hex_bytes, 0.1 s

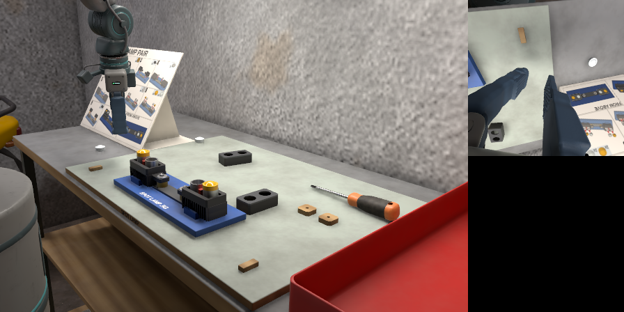R -282 256 1061, -4 99 16, -27 -16 95, 32. Base. Camera 362, 0 30 95, 100 0 0

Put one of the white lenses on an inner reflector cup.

85191187080B829738A42800800800
